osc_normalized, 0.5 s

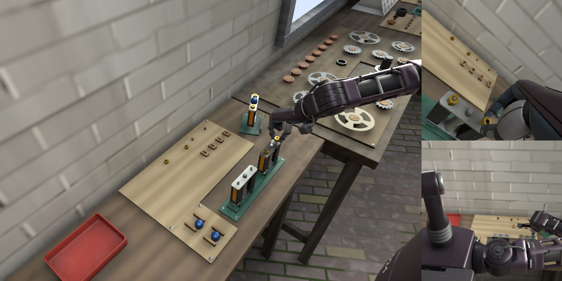R 436 -300 973, 1 0 -100, 100 -8 1, 2, tips 11 29 105, 15 50 106, 6 38 58, -9 35 52, -18 34 47. Base. Camera 223 276 1536, 44 -56 -70, -79 -62 1

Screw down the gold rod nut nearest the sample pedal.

[0.000, 0.000, 0.000, 0.000, 0.000, 0.000, 0.78, -0.024, -0.093, 0.014, -0.008, 0.097, 0.013, 0.000, 0.000, 0.000, 0.000, 0.000, 0.000, 0.000, 0.000, 0.000, 0.000, 0.000, 0.000]
